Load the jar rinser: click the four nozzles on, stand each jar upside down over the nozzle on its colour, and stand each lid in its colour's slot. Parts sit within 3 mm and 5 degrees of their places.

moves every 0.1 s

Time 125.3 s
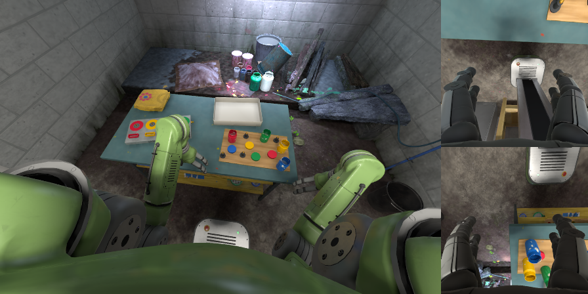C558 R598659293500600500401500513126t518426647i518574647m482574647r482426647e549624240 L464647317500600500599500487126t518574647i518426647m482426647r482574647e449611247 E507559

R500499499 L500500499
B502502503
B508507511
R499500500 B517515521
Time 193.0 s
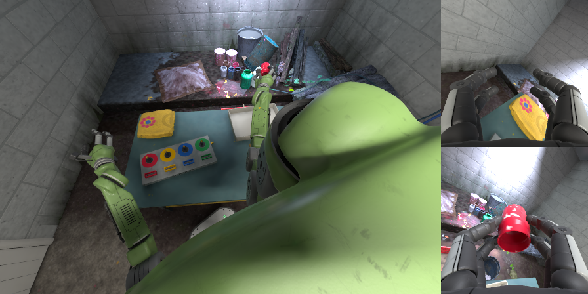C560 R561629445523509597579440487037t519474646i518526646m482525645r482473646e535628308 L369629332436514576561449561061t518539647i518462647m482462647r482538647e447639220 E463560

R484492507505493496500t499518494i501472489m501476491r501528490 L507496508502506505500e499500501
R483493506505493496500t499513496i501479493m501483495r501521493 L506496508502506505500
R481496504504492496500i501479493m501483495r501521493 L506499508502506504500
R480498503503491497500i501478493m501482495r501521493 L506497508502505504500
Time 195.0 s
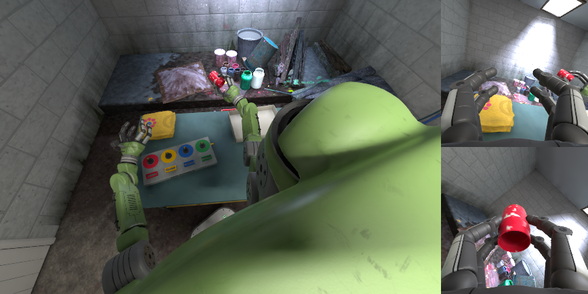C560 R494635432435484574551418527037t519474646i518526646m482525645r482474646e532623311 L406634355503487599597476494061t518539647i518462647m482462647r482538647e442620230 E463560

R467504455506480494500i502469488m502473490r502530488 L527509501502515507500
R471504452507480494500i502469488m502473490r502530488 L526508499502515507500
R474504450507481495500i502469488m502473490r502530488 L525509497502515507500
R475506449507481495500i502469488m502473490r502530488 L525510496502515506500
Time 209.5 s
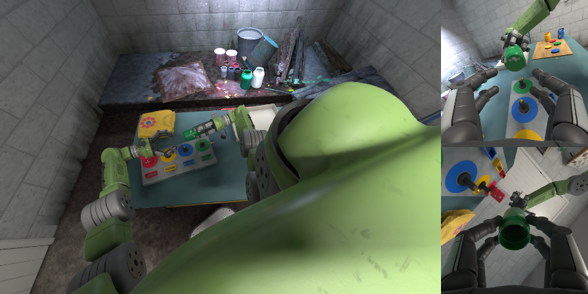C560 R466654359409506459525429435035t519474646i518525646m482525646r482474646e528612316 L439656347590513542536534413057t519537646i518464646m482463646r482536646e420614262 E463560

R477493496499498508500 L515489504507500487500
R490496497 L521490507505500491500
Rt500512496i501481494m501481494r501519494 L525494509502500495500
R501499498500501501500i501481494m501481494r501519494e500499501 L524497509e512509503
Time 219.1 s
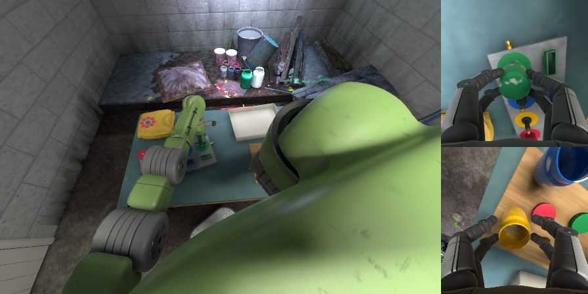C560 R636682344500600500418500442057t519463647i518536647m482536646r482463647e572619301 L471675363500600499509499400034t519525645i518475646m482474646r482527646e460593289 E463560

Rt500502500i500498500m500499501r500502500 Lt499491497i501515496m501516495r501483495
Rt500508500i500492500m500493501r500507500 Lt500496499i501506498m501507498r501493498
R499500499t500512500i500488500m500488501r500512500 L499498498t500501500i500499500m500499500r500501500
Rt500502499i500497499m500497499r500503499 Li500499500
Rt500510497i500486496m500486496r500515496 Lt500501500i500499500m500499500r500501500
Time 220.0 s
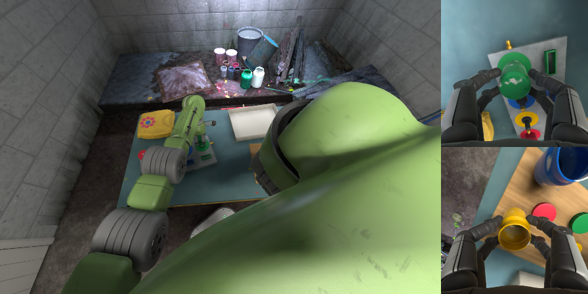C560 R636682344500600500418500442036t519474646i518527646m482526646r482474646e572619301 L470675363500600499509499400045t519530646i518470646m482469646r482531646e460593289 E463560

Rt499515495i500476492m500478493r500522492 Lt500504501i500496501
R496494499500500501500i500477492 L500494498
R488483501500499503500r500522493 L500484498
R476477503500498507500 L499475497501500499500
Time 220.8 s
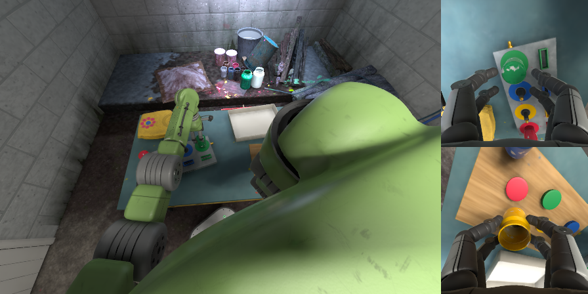C560 R616674347482598498423484438036t519474646i518526646m482526646r482474646e566619301 L468665362508600502509501400056t519536647i518464647m482464646r482536646e456596284 E463560

R444494504498496515500 L486496491505500487500
R444496503499495515500m500470489r500530488 L487496490505500486500
R444497502499495515500 L488496489505500486500
R444498501498496516500 L488496489506500487500
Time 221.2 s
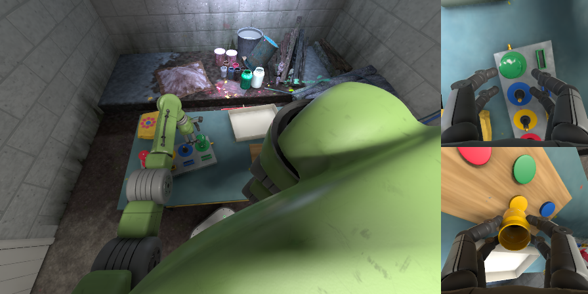C560 R593672349464593494432469434036t519474646i518526646m482526646r482474646e559615300 L464663359527596509510507401056t519536647i518464647m482464646r482536646e449603276 E463560

R444498502498496516500t500521492i500469488 L487497488506500487500
R443499502498496516500 L487497488506500487500
R443500501499496515500 L487496488506500487500
R443500501499496515500 L487496488505500487500
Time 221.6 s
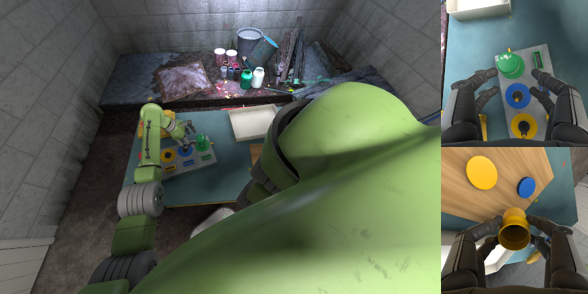C560 R570671350446583489443454431036t519474646i518526646m482526646r482474646e553610299 L459661355544588517511514402056t519536647i518464647m482464646r482536646e443609267 E463560

R444500501498495515500 L487496488505500487500
R444499501498495515500 L487496488506500487500
R444499500498496516500 L488497487506500487500
R444497499499496516500 L488497487506500486500
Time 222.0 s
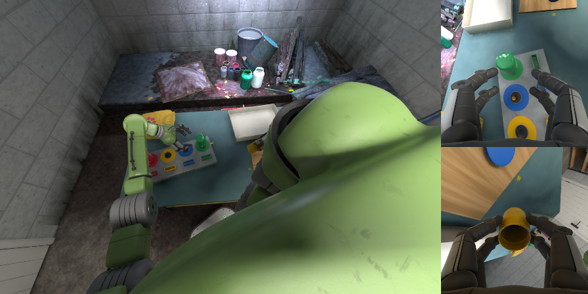C560 R549671351433573484456444430036t519474646i518526646m482526646r482474646e548608299 L455660351557579523514519403056t519536647i518464647m482464646r482536646e438613261 E463560

R444496498499496515500 L488497487506500487500
R443494496498496514500e486506497 L488497486506500487500
R443493495498496515500e486507497 L488496486506500487500
R444492494498496515500e487506497 L488497486506500487500
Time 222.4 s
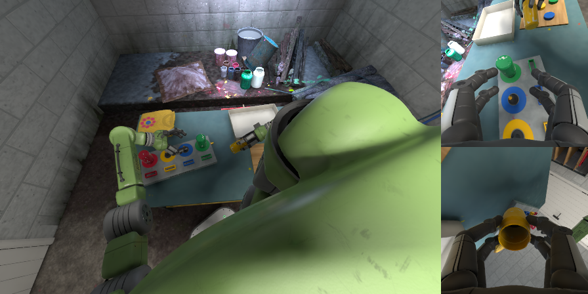C560 R523668350420555477475434429036t519474646i518526646m482526646r482474646e542609298 L450658346572563530519524405056t519536647i518464647m482464646r482536646e434616255 E463560

R445490494498496515500e487509496 L488496487506499487500e494502495
R445490493498496515500 L489497486506499487500e492505491
R445489492498496515500 L489496486506500487500e492506492
R445488491498496515500e493504498 L489497486506500487500e492508493
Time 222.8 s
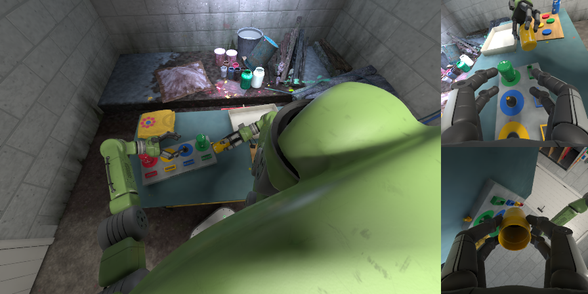C560 R504664348413540471491429430036t519474646i518526646m482526646r482474646e537612296 L447656342580548535524528407056t519536647i518464647m482464646r482536646e431618251 E463560

R445487490498496515500 L489496487507500487500e492506494
R445486490498496515500 L489497486507499487500
R445486490498495514500 L489497486506499487500
R447485490498496514500 L490497486506500487500
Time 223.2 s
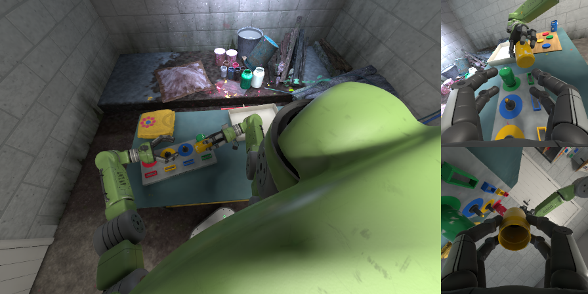C560 R481658344409521464510427432036t519474646i518526646m482526646r482474646e532614296 L442654337587529540530532410056t519536647i518464647m482464646r482536646e428620248 E463560

R448485490498496514500 L490497486506500487500
R454487490498497513500 L490497486507499487500
R462490491499497510500 L491497486506499487500
R475493493499499506500 L498497490505500489500
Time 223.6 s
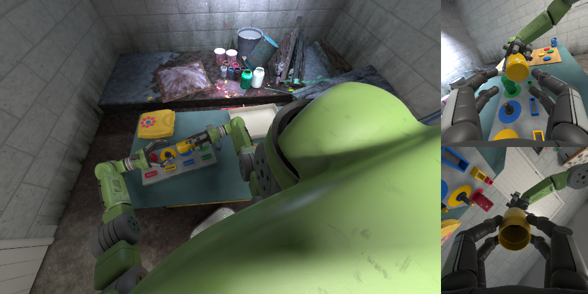C560 R460652340409503458528429436036t519474646i518526646m482526646r482474646e527617298 L438652331590506543538533414056t519536647i518464647m482464646r482536646e426622247 E463560

R488496496500500503500 L511498500503500494500
Rt499518494i501472490m501474490r501527490 L521499507
Rt499514496i501478493m501480493r501521493 L522499508
Ri501478493m501480494r501521494 L516499506501500500500
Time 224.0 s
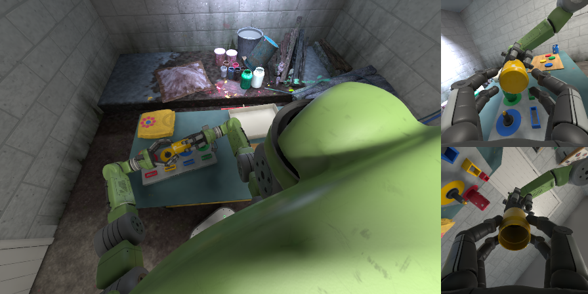C560 R457651339409500458530430436036t519474646i518527646m482526646r482474646e526617297 L444651333590500543540533415056t519536647i518464647m482464646r482536646e428623247 E463560

Ri501478493m501479493r501521493 L508500503
Ri501478493m501479493r501521493 L502499500
R499499499i501478493m501480493r501521493
Ri501478493m501480493r501521493
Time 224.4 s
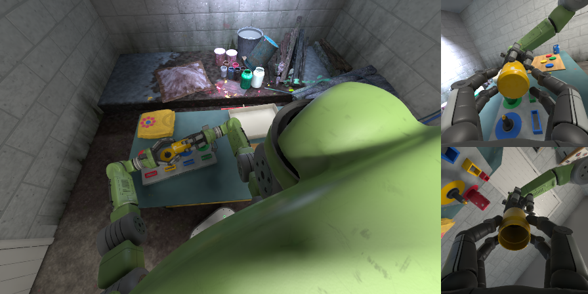C560 R457651339409500458530429436037t519474646i518526646m482526646r482474646e526617297 L446651334590500543540534415056t519536647i518464647m482464646r482536646e429623247 E463560

Ri501478493m501480493r501521493 Lt500495500i500505500m500505501r500495501
Ri501478493m501480493r501521493 L501499499t500489500i500511500m500510501r500490501
Ri501478493m501480493r501521493 L502499500t500489500i500511500m500512500r500488500
Ri501478493m501480493r501521493 Lt500494498i500509498m500508498r500492498
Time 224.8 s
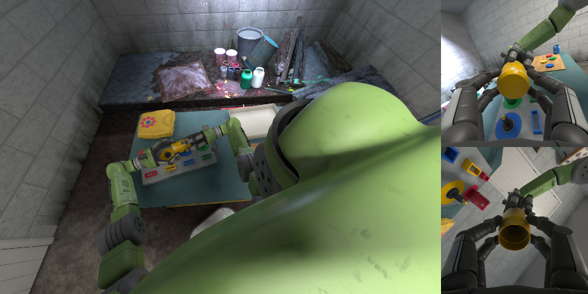C560 R457651339409500458530430436037t519474646i518527646m482526646r482474646e526617297 L446651334590500543540534415039t519527647i518471647m482471647r482528647e429623247 E463560

Ri501478493m501480493r501521493 L501500499t500489496i500518494m500517494r500483494
Ri501478493m501480493r501521493 Lt500483493i500527489m500526490r500476490
Rt499516495i501477492m501478493r501523492 Lt500482493i500528489m500527490r500474490
Rt500509498i501487497m501487497r501513497 Lt500482493i500528489m500527490r500474490
R501499500t500501500i500499500m500499500r500501500 Lt499482494i500529489m500528490r500473490
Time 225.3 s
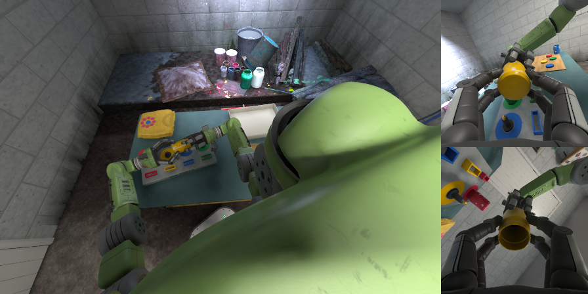C560 R457651339410500457530429436038t519473646i518527646m482527646r482473646e526617297 L446651334590500543540534415034t519524645i518474646m482474645r482525645e429623247 E463560

R502499500t500499500i500501500m500501500r500499500
Rt500499500i500501500m500501500r500499500
Rt500498500i500501500m500501500r500498500
Rt500498500i500502500m500502500r500498500 Li500527489m500526490r500474490
Rt500492500i500507500m500507500r500493500
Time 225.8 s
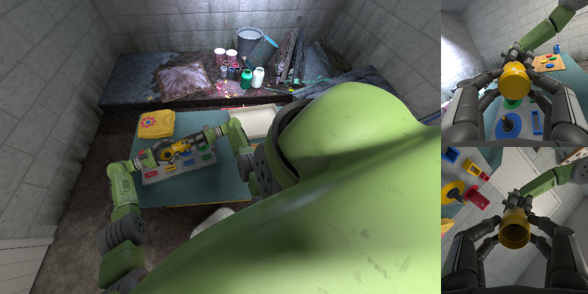C560 R457651339409500458530430436044t519470647i518530646m482530646r482470647e526617297 L446651334590500543540534415034t519524645i518475646m482474645r482525645e429623247 E463560

Ri500508500 Lt500483494i500526490m500525491r500475491
Ri500505500
R501500499 L499499499
R513500505 L493499496
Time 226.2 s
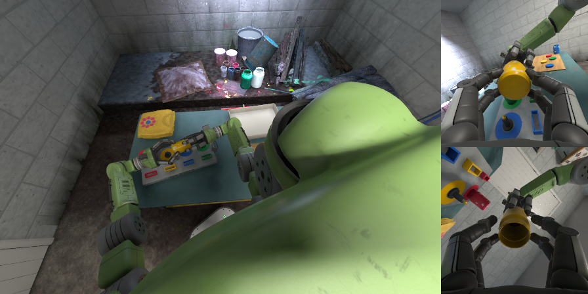C560 R457651340409500458530430436056t519464646i518536646m482535646r482465647e526617298 L445651334591500543540534415034t519524645i518475646m482474645r482525645e429623247 E463560

R530500513500501499500r500499500 L486499492499500501500
R542503516500505495500 L485499493497500505500
R546507513501509489500 L489499496496500510500
R549509507502511486500 L492499499495500512500
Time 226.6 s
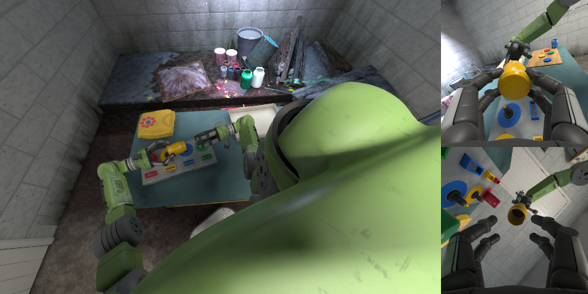C560 R474654346407510466517428433056t519464646i518536646m482536646r482464646e531616297 L440652332590510542537534413034t519524645i518475646m482474645r482525645e428622246 E463560

R550509502503512485500 L493499500494500512500t499484495i500524491m500523492r500477492
R550509499502513484500 L493499501494500512500t499489497i500517495m500516496r500484496
R550509498502513484500 L493500502494500513500
R552509498502513484500 L493500504494500513500r500484495
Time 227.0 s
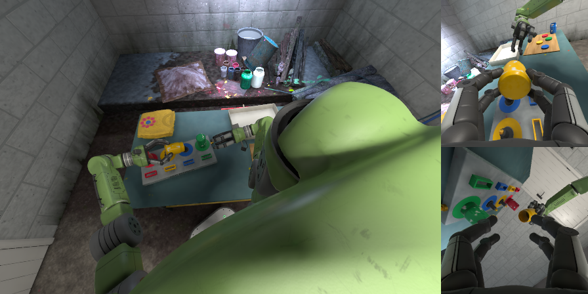C560 R495658347406531484488429430056t519464646i518536646m482536646r482464646e534614288 L437653333587529541531532411035t519525646i518475646m482474646r482526646e427620246 E463560

R553508498502512484500 L494500504494500513500
R555508497502512484500 L494500504494500513500
R556508496502512484500 L495500504494500513500
R557507496502513485500 L495500504495500513500
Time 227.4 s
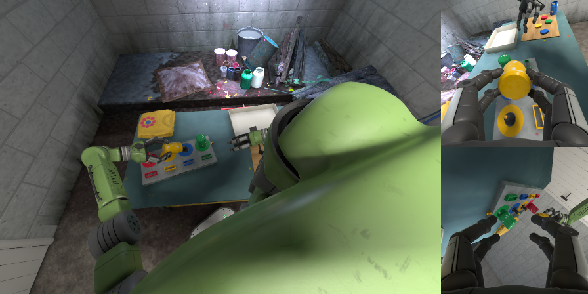C560 R518662347414551501461437433056t519464646i518536646m482536646r482464646e535612281 L434653335580548537526529408035t519525646i518474646m482474646r482526646e428617248 E463560

R557506497502512485500 L495500504495500513500
R556506496502512485500 L495501503494500512500
R556506496502512484500 L495501504494500512500
R556505494500510485500 L495501504494500513500
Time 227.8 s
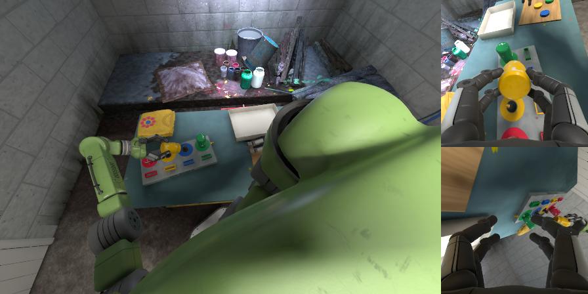C560 R538665346426565515441447439056t519464646i518536646m482536646r482464646e535612279 L432654337571562533521526406035t519525646i518474646m482474646r482526646e428615250 E463560

R556505491498508485500 L495501505494500513500
R555505487495505485500 L495500505494500513500
R554505484492503484500 L495501504494500513500i501516495m501515495r501484495
R554504482491502484500 L496501504494500513500
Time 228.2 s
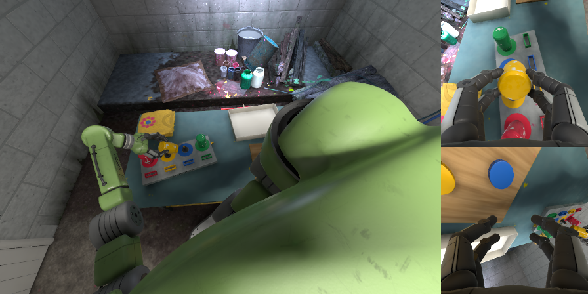C560 R564668341444582515425459448056t519464646i518536646m482536646r482464646e539612281 L429656339557578526516521404035t519525646i518474646m482474646r482526646e429612254 E463560

R554503481491502484500 L496501505495500513500
R554502481491502485500 L496501504495500513500
R554502481491502485500 L495501504494500512500
R554501482491502485500 L495501504494500512500
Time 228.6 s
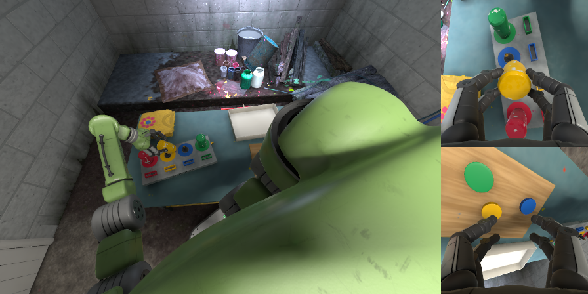C560 R587670333462592506416469455056t519464646i518536646m482536646r482464646e546613285 L427657341542589519513515402035t519525646i518474646m482474646r482526646e431610258 E463560

R553500481492502484500 L496501505494500513500
R553499481492502484500 L495501504494500513500
R553498480491502485500 L495501504494500513500
R554497481491502485500 L495502504494500513500
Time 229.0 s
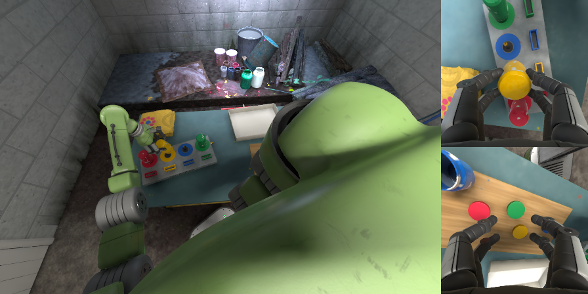C560 R606670326479598497411479460056t519463646i518536646m482536646r482464646e554615288 L424658343527595512511510401035t519525646i518474646m482474646r482526646e433607263 E463560

R553496481491502485500 L496502504495500513500
R552496481492502485500 L496502504495500512500
R550496481492502485500 L496502504495500512500
R543498484493501487500 L496504503495500511500
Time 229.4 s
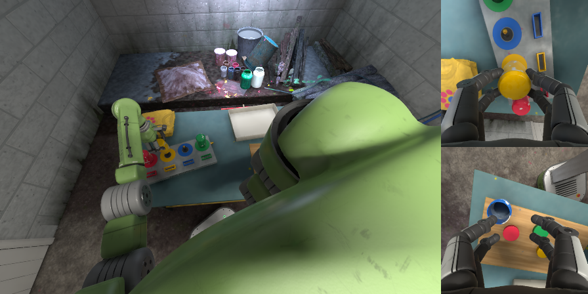C560 R628669319498599486407493465056t519463646i518536646m482536646r482464646e562618291 L422659345510599504510503401035t519525646i518474646m482474646r482526646e436605268 E463560

R533500487495501490500e511501504 L497506503496500510500
R520501492497500493500 L498505501497500507500
R508500496 L499501499
hold
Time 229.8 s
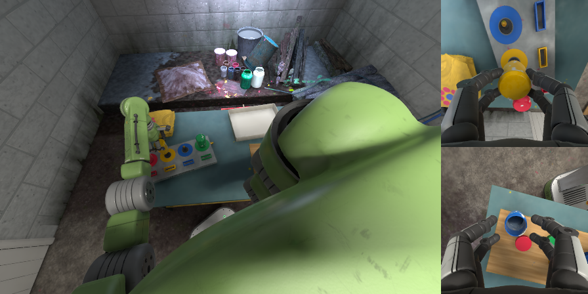C560 R637669315507598480406500465056t519463646i518536646m482536646r482464646e565618291 L421661346500600500509500400035t519525646i518474646m482474646r482526646e438604271 E463560

hold
R498509500 L500512499
R497520500 L500524499
R497527500 L501530499t499488496i501518495m501517495r501482494
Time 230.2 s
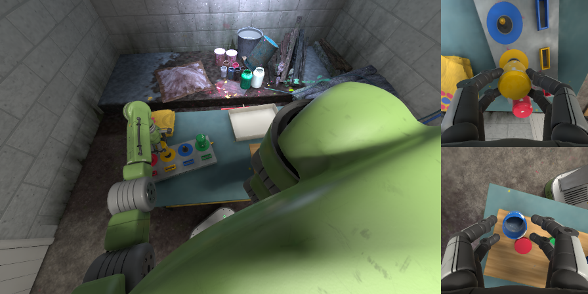C560 R637675316507598480406500465056t519463646i518536646m482536646r482464646e565620292 L421668346500600500509500400035t519525646i518474646m482474646r482526646e438606271 E463560

R499526500 L500526499i501518495m501517495r501482494
R500521499 L500520499i501518495m501517495r501482494
R500514498 L500514498i501518494m501517495r501482494
R499507498 L500507498t500489497i501516495m501516496r501484495
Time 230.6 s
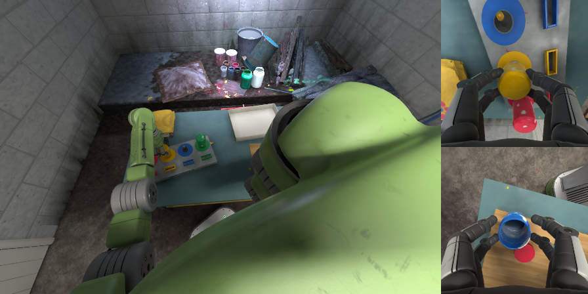C560 R636682315507598480406500465056t519463646i518536646m482536646r482464646e564623291 L421675346500600500509500400035t519525646i518474646m482474646r482525646e438609271 E463560

hold
Lt500488496i501518494m501517494r501482494
Lt499486495i501521493m501520493r501480493
Rt499503500i500497500m500498500r500503500 Lt499489496i501517495m501517495r501483495
R500500499t499508500i500492500m500492500r500508500 L500500498t500496499i500506499m500506499r500494499
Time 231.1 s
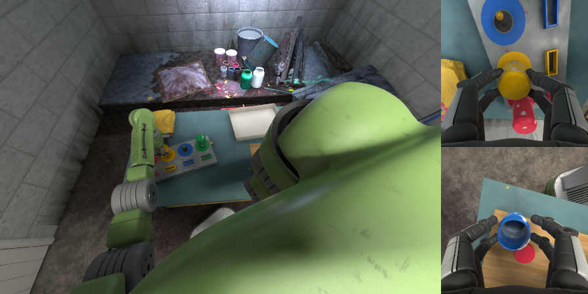C560 R636683316507598481406500465053t518465647i518535646m482535646r482465647e564623291 L421676346500600500509500400035t519525645i518474646m482474646r482526646e438610271 E463560

Rt500512500i500488500m500489500r500512500 L500499498t500501500i500499500m500499500r500501500
R500500499t500506499i500491499m500490499r500510499 Lt500501500i500499500m500499500r500501500
Rt500501500i500501500m500499500r500501500 Lt500502500i500498500m500498500r500502500
Rt500509498i500487497m500488497r500512497 Lt500502500i500498500m500498500r500502500
Rt500519494i500474491m500475491r500526491 Lt500506500i500494500m500494500r500506500
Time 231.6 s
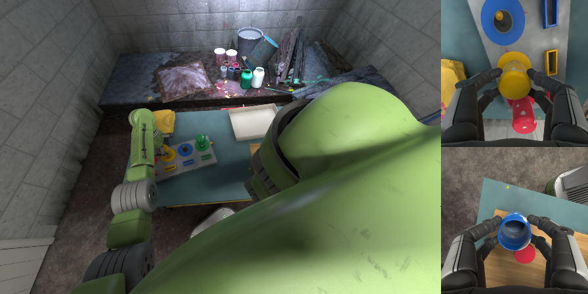C560 R636683316507598481406500465040t518473646i518528646m482528646r482472647e564623291 L421675346500600500509500400040t519528646i518472646m482472646r482528646e438610271 E463560

Rt500526490i500463484m500464485r500536484 Lt500509500i500491500m500491500r500509500
Rt500523491i500467486m500467487r500533486 Lt500507501m500493501
Rt500521492i500469488m500470488r500531488 L499499499i500496501m500497501r500504501
Rt499519493i500471489m500472489r500529489 L499499500
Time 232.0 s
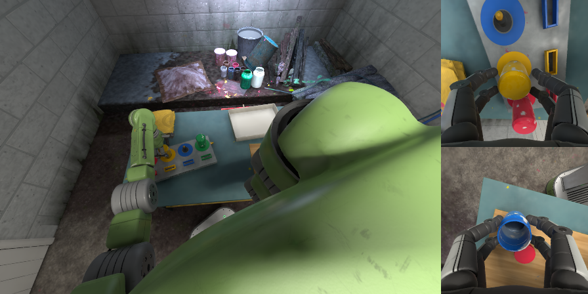C560 R636683316507598481406500465035t519475646i518526646m482526646r482474646e564623291 L421676346500600500509500400057t519536646i518464646m482464647r482536646e438610270 E463560

Ri500472490m500473490r500528490
Rt499518494i500473490m500474490r500527490 Li500501500
hold
Ri500474491m500474491r500526490
R495494500500500502500t499517494m500475491 L500493498
R486484503500500504500 L500483498
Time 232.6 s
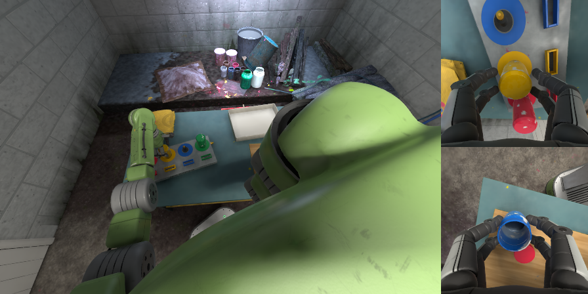C560 R636683316506598480406499465036t519475646i518526646m482526646r482474646e564623291 L421675346500600500509500400057t519537647i518464647m482464647r482537647e438609271 E463560

R473478508499499507500 L499475498501500499500
R460479513499498511500 L499472498502500497500
R451484516499497514500 L499477497503500493500
R447489518499496515500 L501486496504500490500
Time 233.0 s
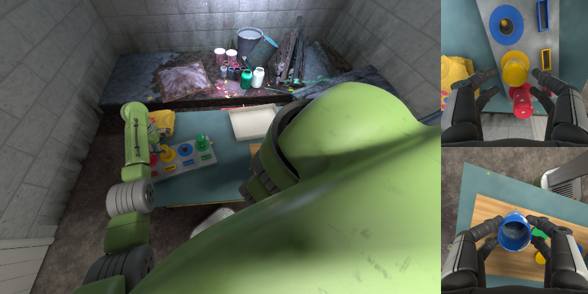C560 R621675321494598480408487463036t519474646i518526646m482526646r482474646e560618292 L421665346504600503509502400057t519537647i518464647m482464647r482537647e437606269 E463560

R446493519499496516500 L502493495505500488500e491506492
R447497520499497516500e496487504 L502496494506500487500e491507490
R447499520499497516500e497496505 L502497493506500486500e491505489
R446502520499497516500 L503499492506501486500
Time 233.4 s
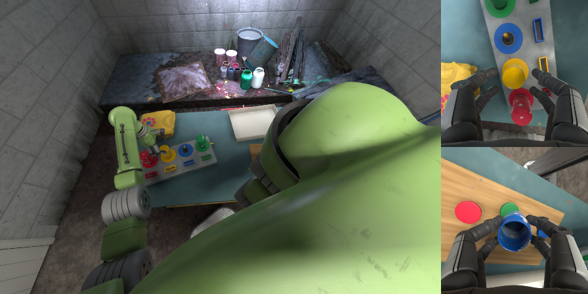C560 R599675330475594477415468458036t519474646i518526646m482526646r482474646e555615294 L423664344522597510510508401057t519537647i518464647m482464647r482537647e434610265 E463560

R446502519499497515500 L503499493506500487500
R445502518500497515500 L503499493506500487500
R444503517500497515500 L503500493505500487500
R444503516500497515500 L502499493506500487500
